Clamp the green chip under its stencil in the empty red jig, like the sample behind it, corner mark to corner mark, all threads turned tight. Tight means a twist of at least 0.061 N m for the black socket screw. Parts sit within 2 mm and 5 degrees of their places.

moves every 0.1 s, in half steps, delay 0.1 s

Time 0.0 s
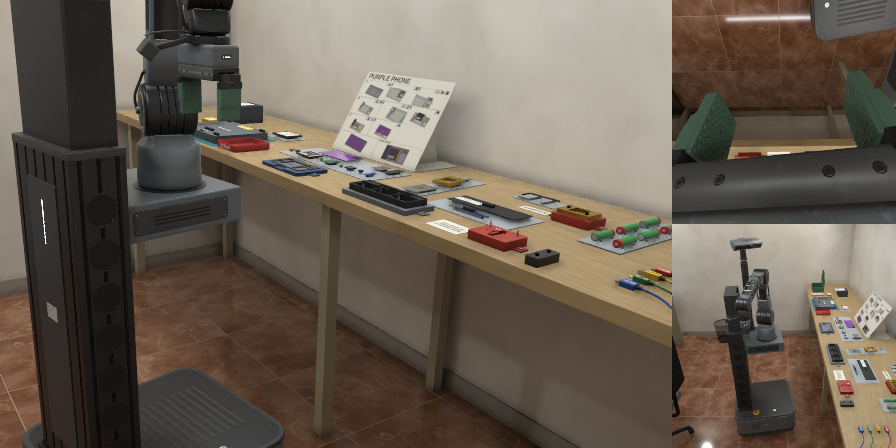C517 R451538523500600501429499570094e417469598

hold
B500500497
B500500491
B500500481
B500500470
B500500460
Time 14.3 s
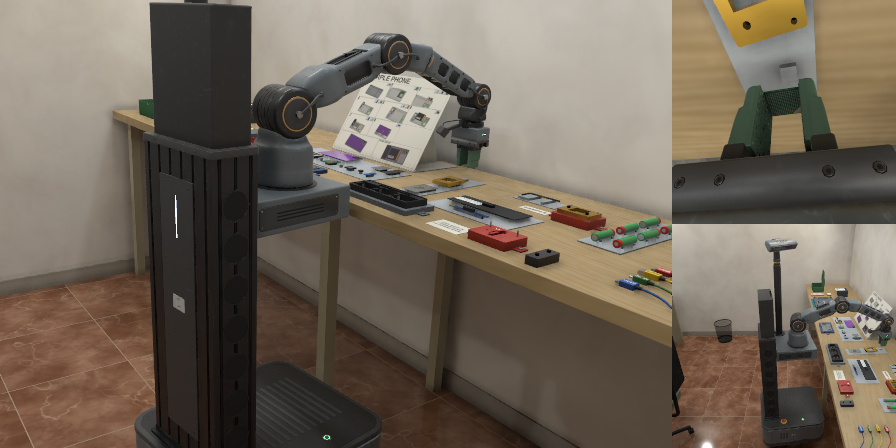C517 R600591709500600500437500578026e534513662

R532474415500502500500
R535490402
R533500397
R529500394
R524500393498502500500
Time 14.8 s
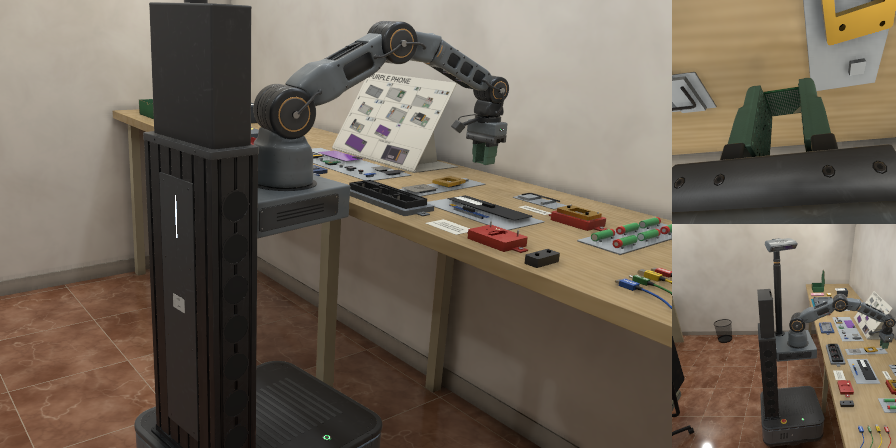C517 R609586686500600501438500578026e537506650

R520500392
R515500391
R509500390
R505500389
R503500390500502500500
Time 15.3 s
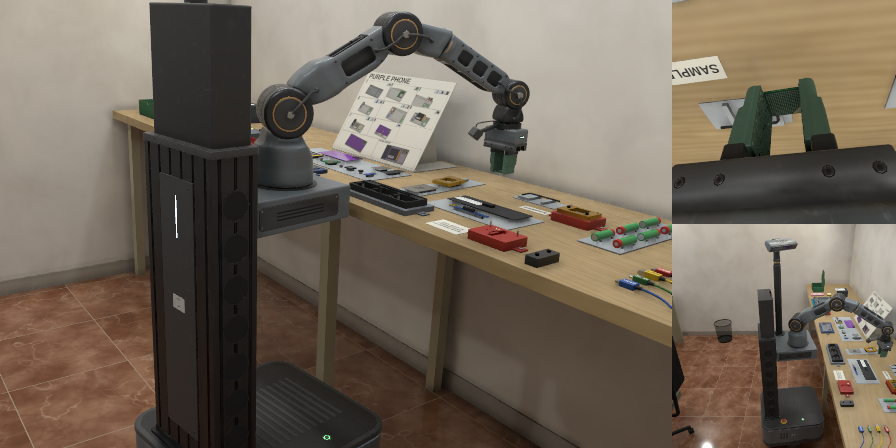C517 R613586657500600500439500579026e538501637

R497498391
R493500392
R489500391498502500500
R483500391
R479498392
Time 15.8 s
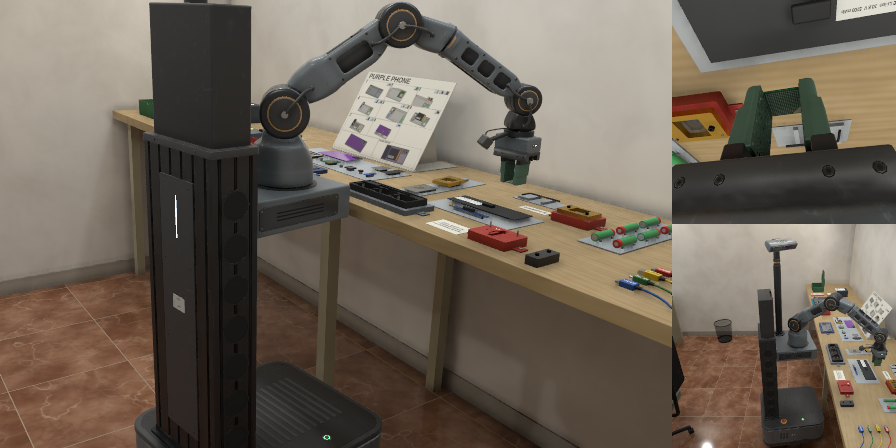C517 R611586628500600500440499580026e536497624

R473500393
R469500394
R466500397498502500500
R460498399
R456500400
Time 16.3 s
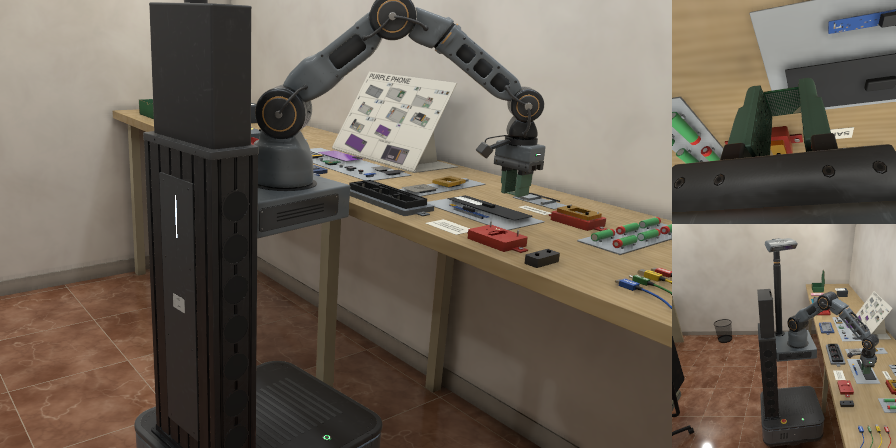C517 R603586601500600500440500580026e531493612

R450500401
R447502406500502500500
R448512418
R456522433
R474532461
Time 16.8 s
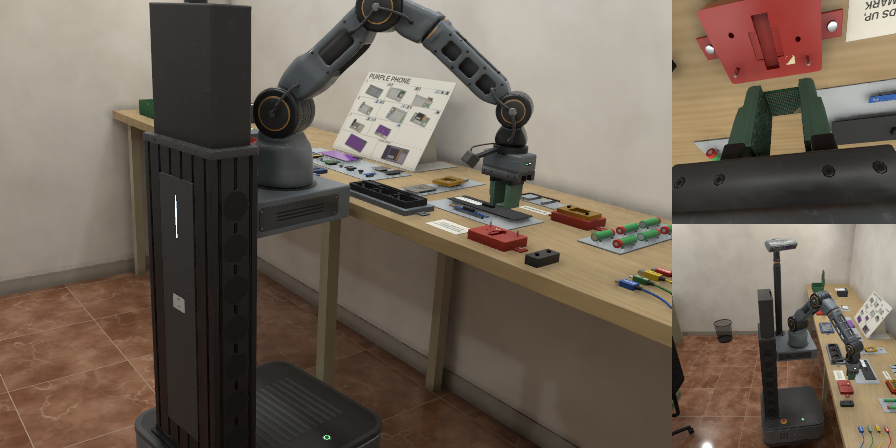C517 R590588577500600501441499581026e525490602

R492532485
R500522500
hold
hold
hold
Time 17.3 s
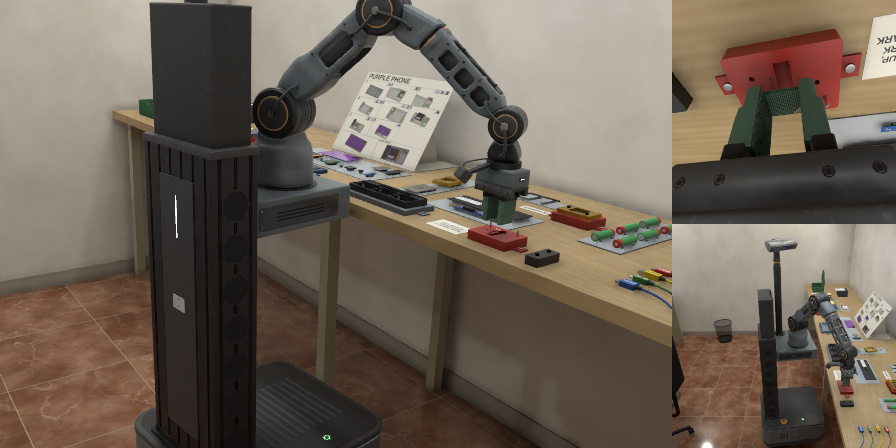C517 R588593574500600500441500581026e526492600

hold
hold
hold
R499500502
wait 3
R502510501
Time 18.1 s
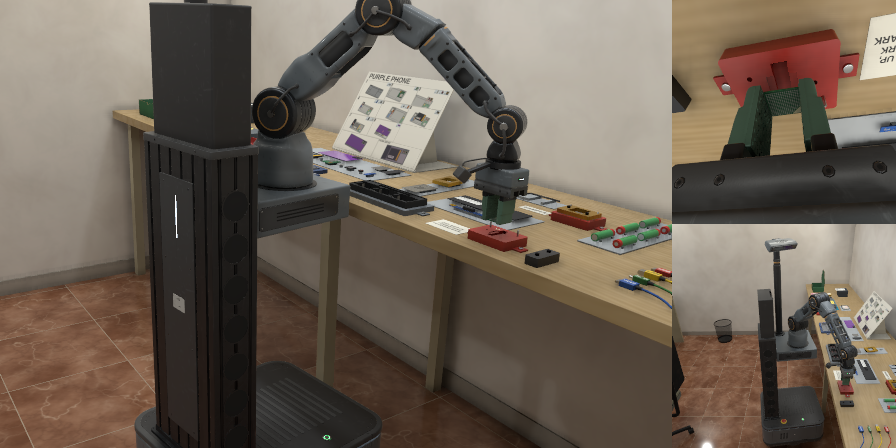C517 R588593574500600500441500581026e526492600

R505522503
R507528502
R505524503
R502518501500500502500
R500514502
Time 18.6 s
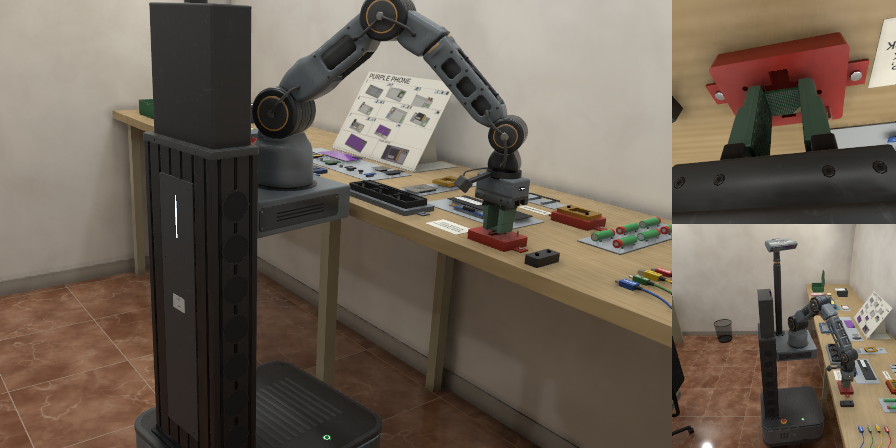C517 R589599575499600500441499581026e529495600

hold
hold
hold
R500500500500500500508
hold
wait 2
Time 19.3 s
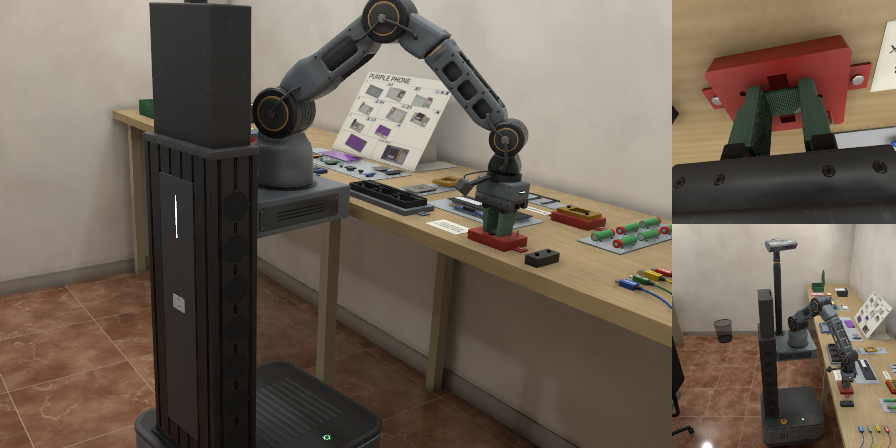C517 R589600575499600501441499581034e530495599

hold
hold
R500484500
R500464502500500500540
R503440518500500498540
R506430538500500498540
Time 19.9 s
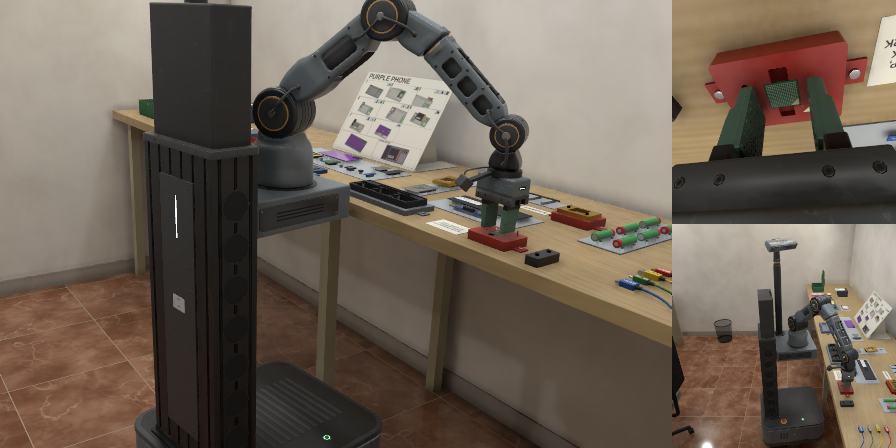C517 R589595575499600500441499581048e527492601

R510450570500500500532
R511478598
R510496613500498500500
R503500615
R496500613500498500500
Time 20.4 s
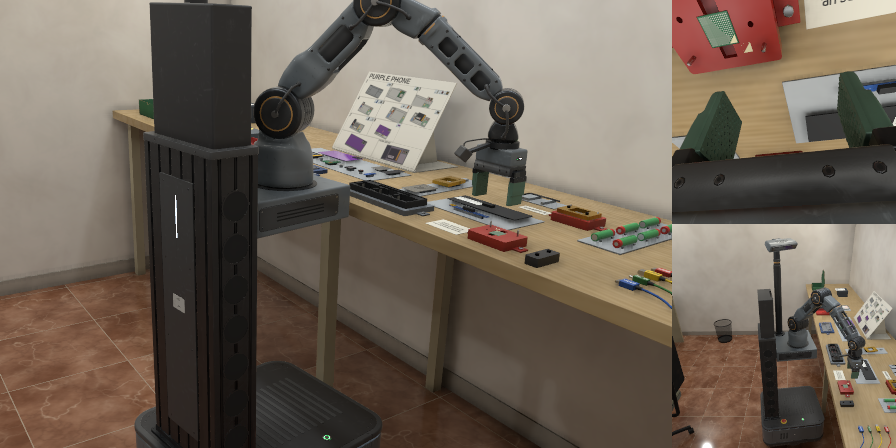C517 R591586597500600500441500580084e524486613

R492500614
R486500613502498500500
R479500611502498500500
R472500608
R468500609500498500500
